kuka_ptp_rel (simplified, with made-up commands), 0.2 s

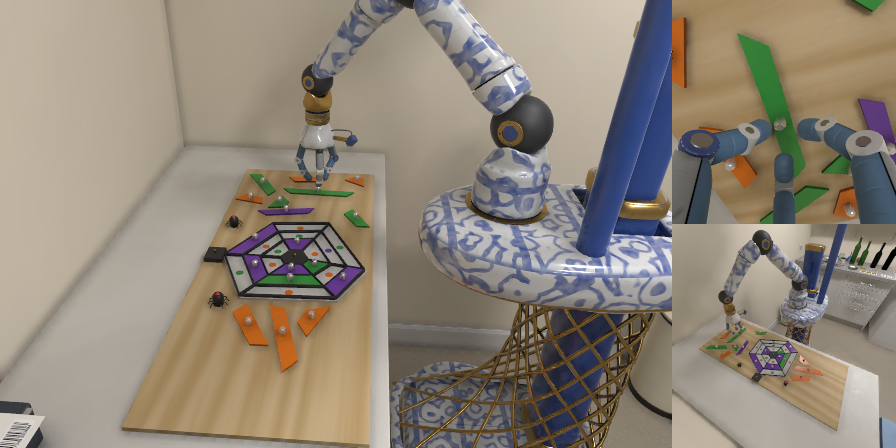R joints 35 42 3 99 -3 39 -72, 467 -262 58, 0 0 -100, 74 67 0, 28, tips 0 -21 147, 19 11 147, -20 12 147. Torso joints 533. Base. Camera 348 993 675, 5 -86 -51, -100 -7 2

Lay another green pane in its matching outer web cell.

PTP_REL {A1 0.25, A2 2.28, A3 -0.05, A4 -0.52, A5 -0.15, A6 -1.74, A7 -0.17}
GRIP(19.4)
SET_thumb({thumb_x 0.0, thumb_y 2.5, thumb_z 0.4})
SET_index({index_x -2.0, index_y -1.2, index_z 0.1})
SET_middle({middle_x 1.9, middle_y -2.1, middle_z 0.0})
